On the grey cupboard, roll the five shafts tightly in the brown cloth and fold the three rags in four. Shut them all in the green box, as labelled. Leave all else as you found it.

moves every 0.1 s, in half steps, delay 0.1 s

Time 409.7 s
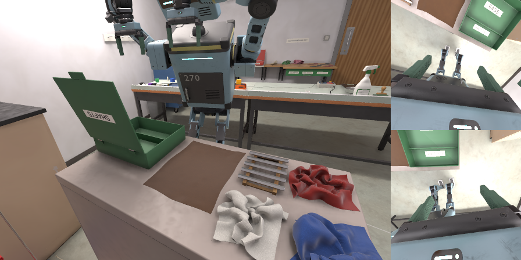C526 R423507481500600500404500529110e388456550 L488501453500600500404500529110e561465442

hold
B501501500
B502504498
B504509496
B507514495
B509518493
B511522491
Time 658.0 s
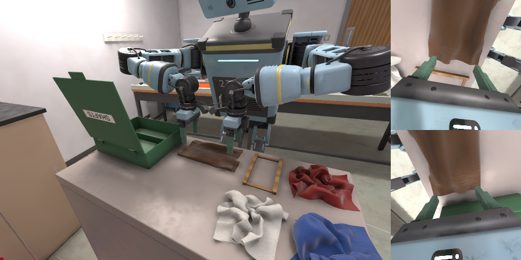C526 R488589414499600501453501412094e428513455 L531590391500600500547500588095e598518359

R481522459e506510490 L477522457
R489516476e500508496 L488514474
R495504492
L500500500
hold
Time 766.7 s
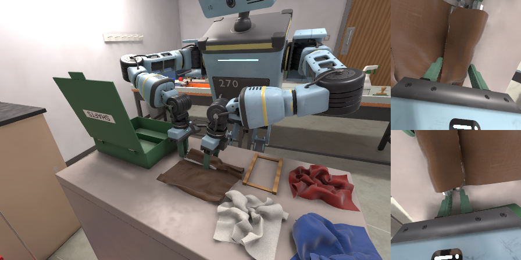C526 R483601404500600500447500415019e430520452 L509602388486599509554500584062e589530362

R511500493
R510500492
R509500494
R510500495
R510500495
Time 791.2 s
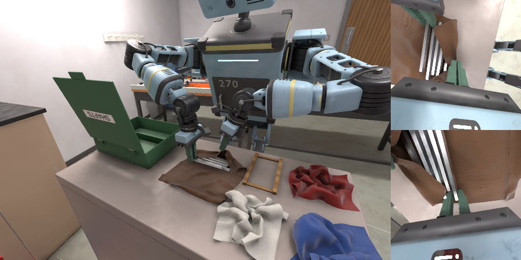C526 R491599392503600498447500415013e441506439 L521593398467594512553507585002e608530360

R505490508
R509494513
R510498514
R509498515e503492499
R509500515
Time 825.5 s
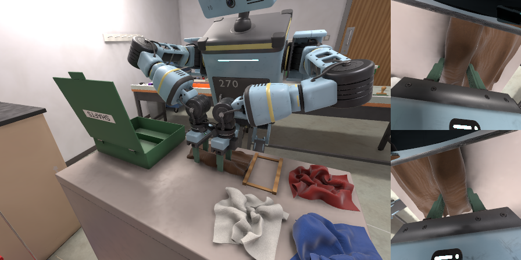C526 R501602398501600503443503418052e448504434 L522603383500600499557501582053e592525361

L502502504
R502502501
hold
R500502500500500500490 L502502501500500500490
hold
hold
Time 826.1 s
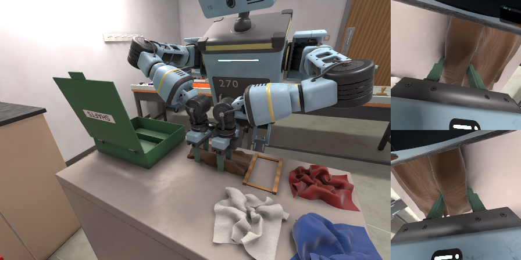C526 R501602398502600503443504418052e448505434 L522603383500600499557501582052e592525361

hold
hold
hold
hold
hold
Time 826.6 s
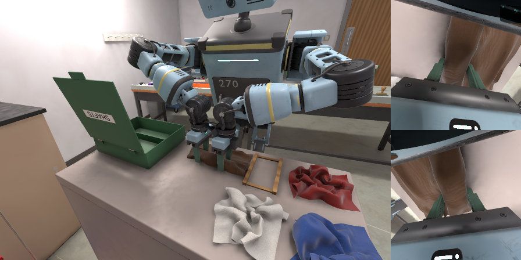C526 R501601398502600503443504418051e448505434 L522602383500600499557501582052e592525361

hold
hold
R500498500 L502496501
R500494500 L502492501
R500490500 L500490500
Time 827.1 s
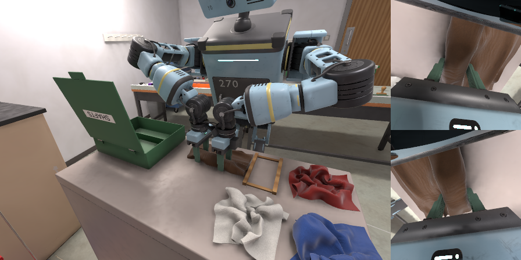C526 R501601398502600503443504418050e448504435 L522602383500600499557501582051e592525361

R500490500500500500490 L500490500500502500490
R500488500500500500490 L498486499500500500490
R500488500500500500490e502488501 L500488500500500500490
R500492500500500500490e502488501 L500492500500500500490
R500498500500500500490 L500496500500500500490
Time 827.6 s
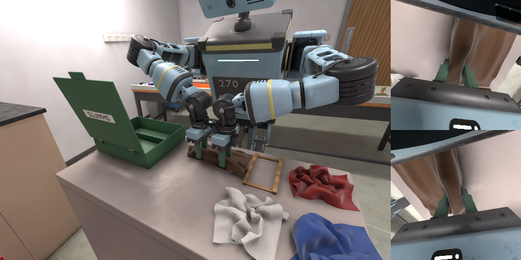C526 R501598398502600503443504418027e448502435 L522599383500600499557501582027e592523360

R500502500500500500490 L500500500502500501490
R500502500500500500490 L499500502502502501490
R498502499500500500491 L500500500500502500491
R498502499500500500491 L500502500500500500491
R498504499500500500492 L500504500501500498492
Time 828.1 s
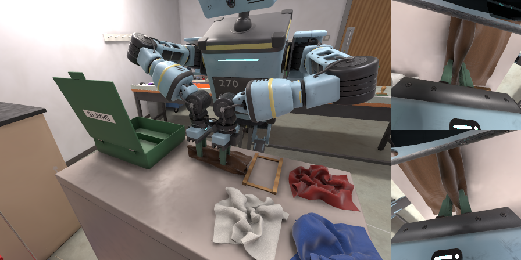C526 R501598398502600503443503418016e448501435 L522599383500600499557501582016e593523360

R498504499500500500492 L500504500501500498492
R498504499500500500492 L500504500500502500492
hold
hold
hold
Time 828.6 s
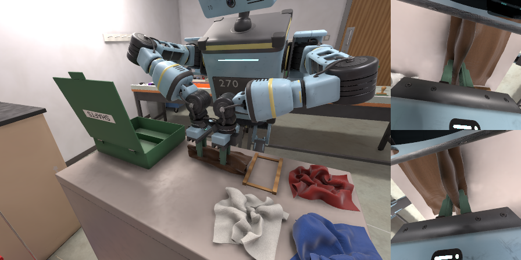C526 R501598398502600503443504418016e447502435 L522599383500600500557500582016e593523360

hold
hold
hold
hold
hold
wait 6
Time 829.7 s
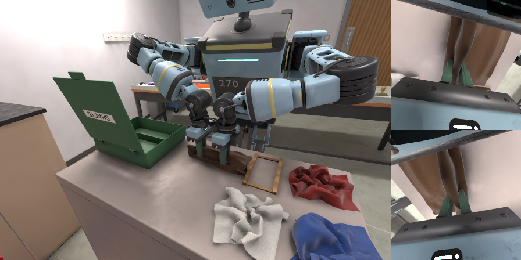C526 R501598398502600503443504418016e447502435 L522599383500600500557500582016e593523360

hold
hold
hold
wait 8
R499500497 L500500500
R499496497 L500496500
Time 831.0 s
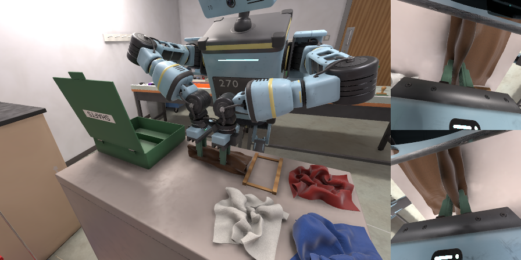C526 R501598398502600503443504418016e447502435 L522599383500600500557500582016e593523360

R498494496 L500494500
R499494497 L500494500
R498492499 L500494500
R499492497 L500492500
R499494497
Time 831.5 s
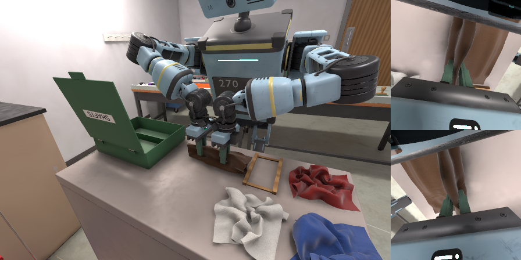C526 R501596398502600503443503418014e447501436 L522597383500600500557500582015e593522360

hold
hold
hold
hold
R500492500 L502494501
R500488500 L501488503
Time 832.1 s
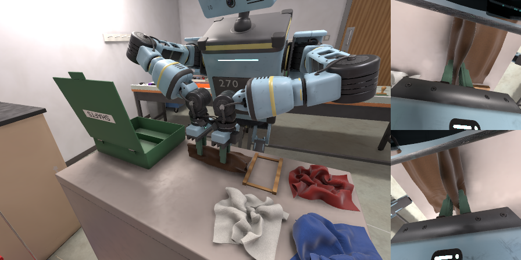C526 R501595398502600503443503418014e447500436 L522596383500600500557500582015e593522360

R500486500 L501486503
R500484500 L501486503
R500484500 L501484503
R500486500 L501486503
L501492503
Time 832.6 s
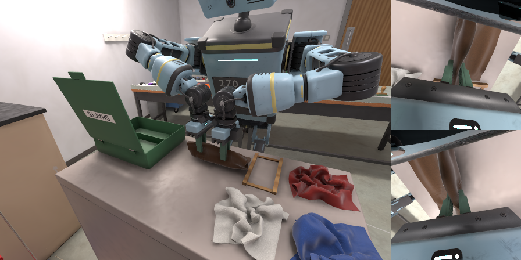C526 R501592398502600503443503418014e447498437 L522593383500600500557500582015e593520360

hold
hold
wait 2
R498492499 L501492503
R498488499 L501486503
R498486499 L501484503
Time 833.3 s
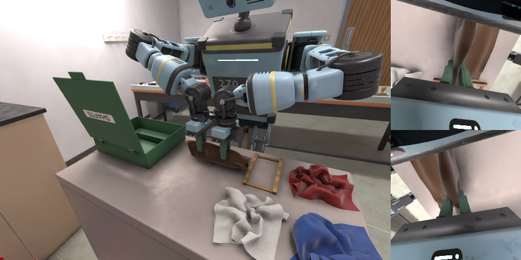C526 R501591398502600503443503418014e447498437 L522592383500600500557500582015e593520360

R498486499 L501486503499502502500
R498486499 L502486501
R498488499 L502486501
R500492500
hold
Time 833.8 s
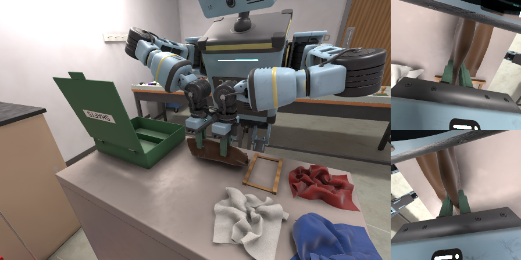C526 R501588398502600502443503418014e446496438 L522589383499600500557501582015e594518360

R498496499
hold
hold
hold
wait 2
R493498503501498498500 L496498510498498499500
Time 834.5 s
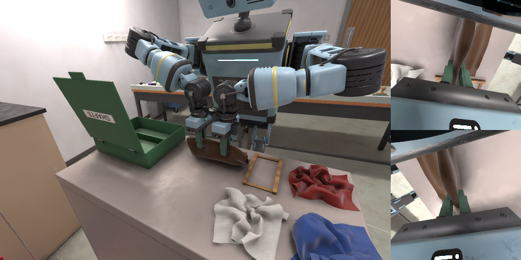C526 R501588398502600503443503418014e446496438 L522589383499600500557501582015e594518360

R487498509501494498500 L494498517498496499500e485492502
R485498512500492500500e492492509 L492498521500494500500
R486498510500492500500 L492498521500494500500
R487496509500492500500 L493498519500494500500
R486498510500492500500 L493500519500492500500
